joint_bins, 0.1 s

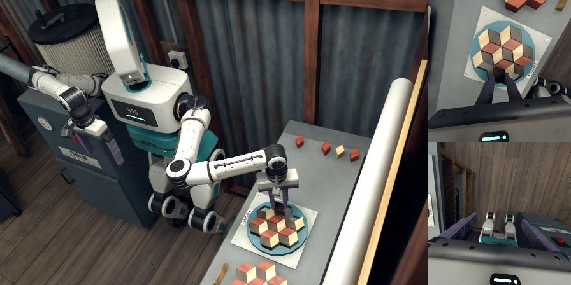R joints 134 3 -95 76 -47 98 -106, 370 42 1174, 0 0 -100, 0 -100 0, 128. L joints 91 16 81 105 -93 -98 88, 202 610 955, 0 0 -100, 50 -87 0, 30. Torso joints 339. Base. Camera 877 923 2073, -55 -43 -71, -47 87 -16

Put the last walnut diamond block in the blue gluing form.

128 128 128 128 128 128 128 255 127 128 130 129 130 129 128 41 128 128 128 128
